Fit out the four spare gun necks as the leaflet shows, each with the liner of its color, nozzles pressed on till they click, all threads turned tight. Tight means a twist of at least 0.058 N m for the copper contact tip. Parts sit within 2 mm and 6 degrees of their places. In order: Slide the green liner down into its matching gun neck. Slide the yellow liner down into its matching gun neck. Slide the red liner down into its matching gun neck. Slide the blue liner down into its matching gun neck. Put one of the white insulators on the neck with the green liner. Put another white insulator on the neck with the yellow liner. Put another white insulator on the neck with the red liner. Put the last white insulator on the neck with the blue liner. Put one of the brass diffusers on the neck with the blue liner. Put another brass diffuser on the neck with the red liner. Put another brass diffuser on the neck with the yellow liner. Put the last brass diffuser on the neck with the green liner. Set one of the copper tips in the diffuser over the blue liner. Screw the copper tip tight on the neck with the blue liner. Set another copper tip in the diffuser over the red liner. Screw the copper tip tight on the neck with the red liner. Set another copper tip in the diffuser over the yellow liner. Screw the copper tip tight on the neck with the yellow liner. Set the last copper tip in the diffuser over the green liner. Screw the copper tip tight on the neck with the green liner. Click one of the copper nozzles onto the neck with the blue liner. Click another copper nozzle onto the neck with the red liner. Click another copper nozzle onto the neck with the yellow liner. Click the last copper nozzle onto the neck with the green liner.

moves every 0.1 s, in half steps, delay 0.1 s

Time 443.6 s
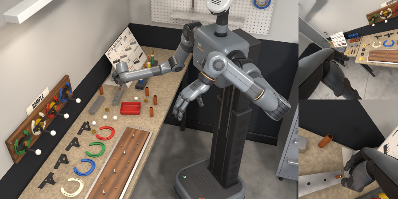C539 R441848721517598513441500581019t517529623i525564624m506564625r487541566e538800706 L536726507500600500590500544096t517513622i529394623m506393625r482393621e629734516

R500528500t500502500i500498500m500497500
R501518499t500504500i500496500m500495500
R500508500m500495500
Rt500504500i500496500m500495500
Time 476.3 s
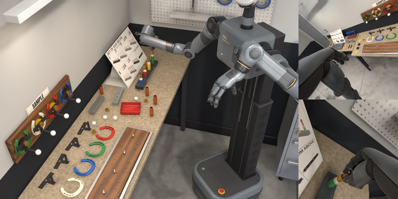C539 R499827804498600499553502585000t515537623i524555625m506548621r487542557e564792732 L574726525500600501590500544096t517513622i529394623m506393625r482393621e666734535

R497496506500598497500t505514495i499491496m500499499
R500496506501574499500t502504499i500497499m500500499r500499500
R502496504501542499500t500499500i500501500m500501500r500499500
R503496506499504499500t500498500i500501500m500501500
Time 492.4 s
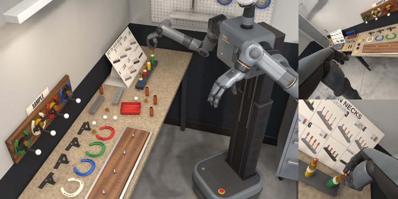C539 R499826805500600500406500535007t517532623i524557625m506554625r487540566e590795743 L574726525500600500590500544096t517513622i529394623m506393625r482393621e666734535

R499498499t501512497i500495498m500497497r500500498
Rt502518494i499492497m500495496r500500497
R499498499499508501500t502512496i499494497m500497498r500500497
R499498501499544501500t503516494i499491496m500496498r500500497
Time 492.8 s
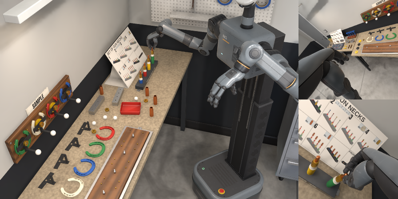C539 R499826805500600499405500532000t516536623i524556624m506550621r487540564e591793745 L574726525500600500590500544096t517513622i529394623m506393625r482393621e666734535

R499498501500584500500t503518493i499489495m500496498r500500497
R499498501501602499500t504521492i499487495m500495498r500500497
R497498500501606499500t505523490i499486494m500495497r500500497
R499498501501608501500t507524489i499486494
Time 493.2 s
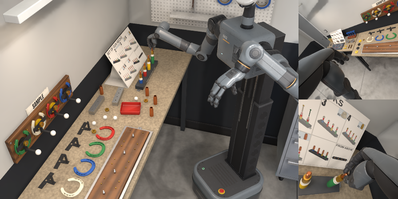C539 R499826804500600498439501580000t514538622i524555624m506547621r487540560e586798735 L574726525500600500590500544096t517513622i529394623m506393625r482393621e666734535

R500498503503608500500t508525489i499484494m500494497r500501498
R500496503501606499500r500501498
R500498503501606499500t510525489
R500498503501606499500t511523490i499487494m500495497r500501499
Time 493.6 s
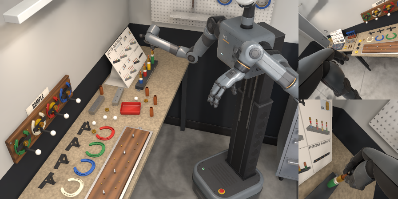C539 R499826804499600499514502599000t512538622i524553624m506547621r487541558e569796726 L574726525500600500590500544096t517513622i529394623m506393625r482393621e666734535

R500498500501606499500t511520493i499491496m500496499
R501498501501604499500t508522491i499490495m500495497r500501499
R501498501501598499500t508517494i499492497m500497499r500501499
R501498501501576499500t509520492i499491496m500495497
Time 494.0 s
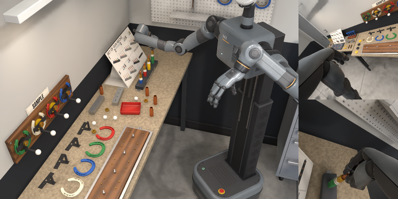C539 R499827804499600500580501560000t509539621i524551623m506548622r487542557e549782728 L573726525500600500590500544096t517513622i529394623m506393625r482393621e666734535

R503498500500550500500t510523491i499491496m500493496
R503498500500524500500t511525489i499490495m500491495
R503496500500508500500
hold
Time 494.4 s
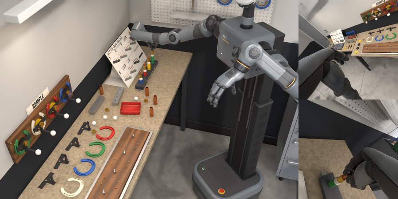C539 R499827804500600500595500532000t508540621i524550623m506550622r486543556e540767735 L573726525500600500590500544096t517513622i529394623m506393625r482393621e666734535

hold
Rt511522491i499492496m500492496r500500501
R503494500t509511496i500500499m500500499r500499504
Rt509496501i501510501m500510502r500500507
Rt508489503i501514502m500514503r500498508
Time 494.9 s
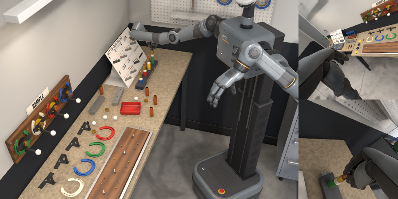C539 R498826804500600500595500532000t508540621i524552623m506551622r487542559e540766735 L573726525500600500590500544096t517513622i529394623m506393625r482393621e666734535

Rt507489503i501512502m500514503r500498507
R503500500t504492501m500507501
Rt501498500i500501500m500501500
hold
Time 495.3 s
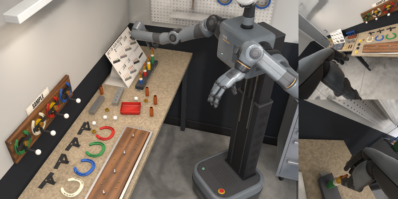C539 R499826804500600500595500532021t518528624i525565625m506565625r487540567e540767735 L574726525500600500590500544096t517513622i529394623m506393625r482393621e666734535

hold
hold
hold
hold
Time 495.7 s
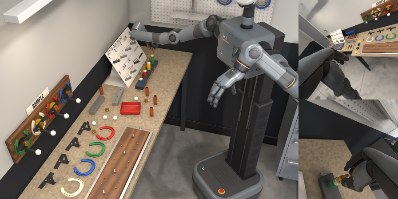C539 R499826804500600500595500532019t517529624i525564625m506564625r487540567e540767735 L573726525500600500590500544096t517513622i529394623m506393625r482393621e666734535

hold
R500502500
hold
hold
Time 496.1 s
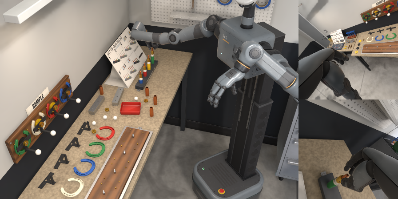C539 R499826804500600500595500532019t517529624i525564625m506564625r487540567e540767735 L574726525500600500590500544096t517513622i529394623m506393625r482393621e666734535

hold
R503480500500498500500t500498500i500503500m500503500
R501460499500492500500t500494500i501506500m500506500
R498460496500480500500
R497470494499468499500
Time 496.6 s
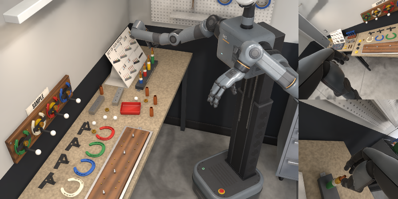C539 R499822804499600500594501534024t517527624i525567625m506567625r487540567e541769734 L574726525500600500590500544096t517513622i529394623m506393625r482393621e666734535

R491476489499464499500
R485478487500464500500
R481482483500464500500
R479488478500462500500
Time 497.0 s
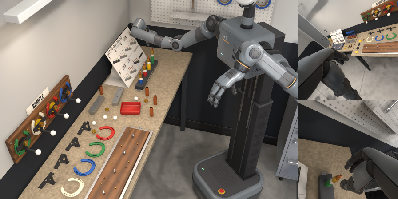C539 R497816802500600500582500557031t517523624i526570625m506570625r487540567e544777729 L574726525500600500590500544096t517513622i529394623m506393625r482393621e666734535

R475492474500462500500
R472496472500464500500 L500500500
R469500469500464500500
R467502468500464500500
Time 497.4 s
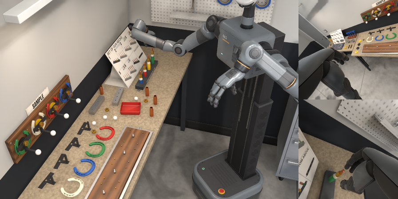C539 R492814797500600500563500578031t517523624i526570625m506570625r487540567e547783724 L574726525500600500590500544096t517513622i529394623m506393625r482393621e666734535

R467504468500464500500
R467506468500462500500
R470506470500462500500
R473506470497464500500
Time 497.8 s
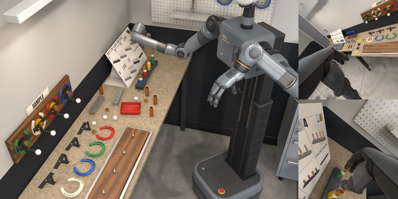C539 R484814790500600500538500592031t517523624i526570625m506570625r487540567e550787720 L574726525500600500590500544096t517513622i529394623m506393625r482393621e666734535

R476506470497464500500
R477506469500464500500
R481506467501464501500
R483508463499462501500e527522494
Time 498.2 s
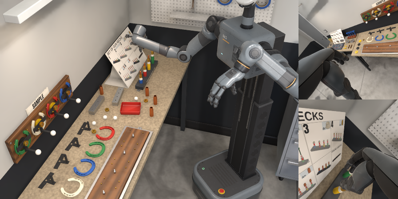C539 R479816783500600500511500599031t517523624i526570625m506570625r487540567e554790718 L574726525500600500590500544096t517513622i529394623m506393625r482393621e666734535

R485508462500462500500
R487506464500464500500
R490506461500464500500
R491506459500464500500
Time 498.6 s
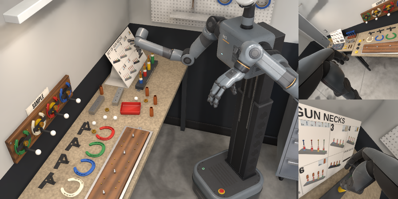C539 R475817775500600500483500598031t517523624i526570625m506570625r487540567e559794716 L574726525500600500590500544096t517513622i529394623m506393625r482393621e666734535

R495508458497464500500
R498506460497466500500
R500504476500478500500
R500502492
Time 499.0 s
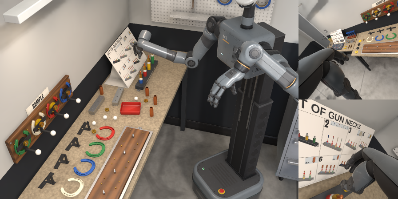C539 R474819766500600499460501591031t517523624i526570625m506570625r487540567e565798714 L574726525500600500590500544096t517513622i529394623m506393625r482393621e666734535

hold
hold
hold
hold
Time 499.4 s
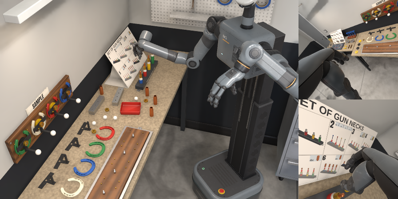C539 R474819764500600500454500589031t517523624i526570625m506570625r487540567e566798713 L574726525500600500590500544096t517513622i529394623m506393625r482393621e666734535

R502502480500484500500
R504504460500468500500
R506506454500464500500e542514516
R509506454500464500500e545512528
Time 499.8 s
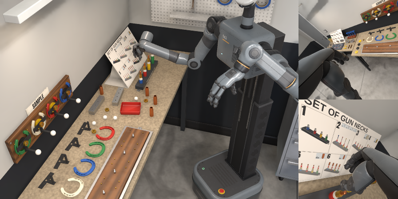C539 R474820760500600500444500583031t517523624i526570625m506570625r487540567e569800713 L574726525500600500590500544096t517513622i529394623m506393625r482393621e666734535

R512506454497462500500
R510506453497462500500e541508518
R510506453500464500500e541504532
R515506454500464500500e539504525
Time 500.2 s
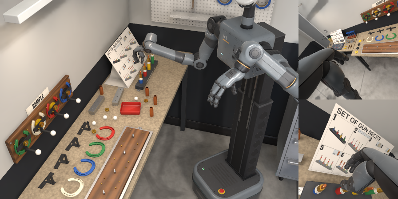C539 R476821750500600500423500564031t517523624i526570625m506570625r487540567e579802717 L574726525500600500590500544096t517513622i529394623m506393625r482393621e666734535

R516506455499462499500
R516506455499462499500
R516506455497464500500
R516506455499464501500
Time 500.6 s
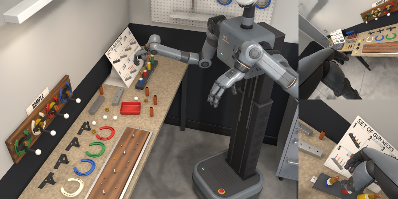C539 R479822740500600500408500539031t517523624i526570625m506570625r487540567e586803721 L574726525500600500590500544096t517513622i529394623m506393625r482393621e666734535

R516508455500462500500
R518508457499462499500
R518510457499464499500
R516512458500464500500
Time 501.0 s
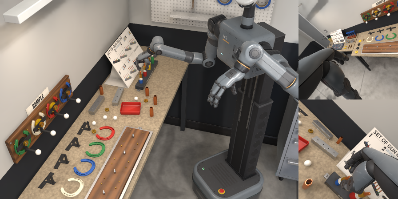C539 R483824730500600500401500512031t517523624i526570625m506570625r487540567e592803723 L574726525500600500590500544096t517513622i529394623m506393625r482393621e666734535

R514512458500462500500
R514514461497462500500
R513516468497464500500
R511518473499464499500
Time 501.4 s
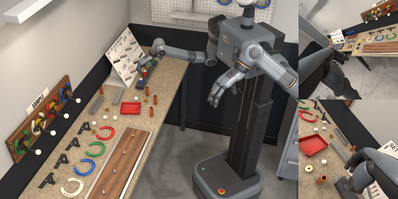C539 R486827721500600500401500484031t517523624i526570625m506570625r487540567e596802727 L574726525500600500590500544096t517513622i529394623m506393625r482393621e666734535

R509518476499464499500
R508520480500464500500
R505522486500462500500
R502524491499464499500
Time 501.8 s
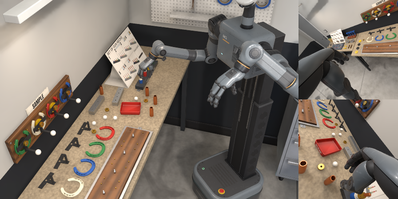C539 R489831715500600500410500457031t517523624i526570625m506570625r487540567e597801732 L574726525500600500590500544096t517513622i529394623m506393625r482393621e666734535

R501524496499472499500
R501524499499480501500
hold
R500504500500498500500
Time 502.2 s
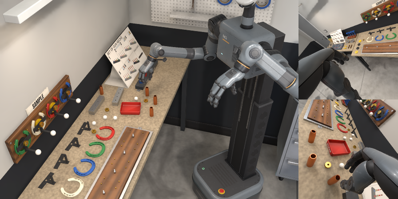C539 R489836714500600500421500438031t517523624i526570625m506570625r487540567e595799736 L574726525500600500590500544096t517513622i529394623m506393625r482393621e666734535

R500500500
hold
R500502500
R498518493
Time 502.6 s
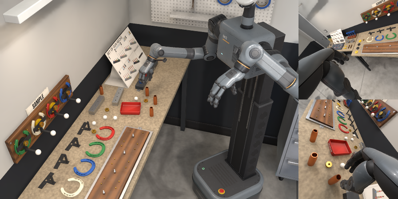C539 R489837714500600500422500438031t517523624i526570625m506570625r487540567e595799736 L574726525500600500590500544096t517513622i529394623m506393625r482393621e666734535

R498536487
R498548490
R498554496
R500548500
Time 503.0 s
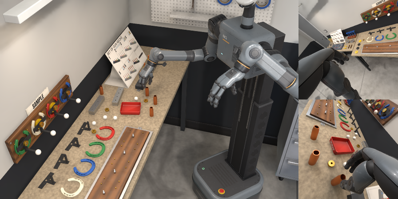C539 R489845712500600500422500438031t517523624i526570625m506570625r487540567e595799734 L574726525500600500590500544096t517513622i529394623m506393625r482393621e666734535

R501536501t500504500i500497500m500497500
R501520501t500506500i500495500m500495500
R500508500t500506500i500495500m500495500
Rt500505500i499495500m500495500
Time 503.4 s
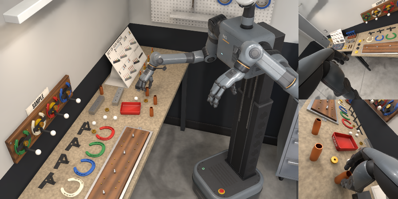C539 R488852712500600500422500438023t517527624i525567625m506567625r487540567e595800733 L574726525500600500590500544096t517513622i529394623m506393625r482393621e666734535

Rt500504500i500495500m500495500
Rt500499500i499494500m500495500
Ri500500499m500494500
Rt500506499i500497499m500498499
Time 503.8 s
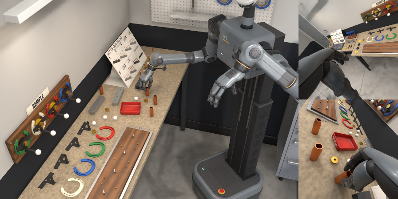C539 R488852712500600500422500438018t517528624i525562625m506561625r487540567e595800733 L574726525500600500590500544096t517513622i529394623m506393625r482393621e666734535

Rt501516496i500495498m500497498r500500498
Rt502519495i499492498m500496497r500500497
Rt502516495m500494497r500500497
Ri499491498m500493497r500500497
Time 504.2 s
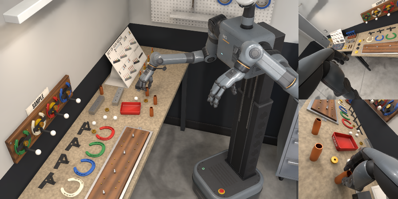C539 R488852712500600500422500438015t517531624i525562625m506562625r487540565e595800733 L574726525500600500590500544096t517513622i529394623m506393625r482393621e666734535

Rm500492497r500500497
Rr500500497
hold
R500502500i499491497r500500497
hold
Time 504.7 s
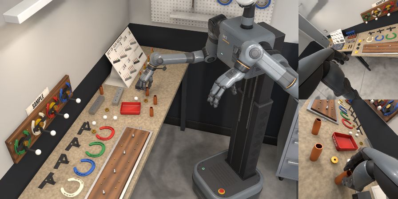C539 R488852712500600500422500438014t517531623i525562625m506561625r487540561e595800733 L574726525500600500590500544096t517513622i529394623m506393625r482393621e666734535

hold
R500484500500504500500t502517495i499490497m500492496r500501498
R500464503500510500500
R497438506499516501500r500501499
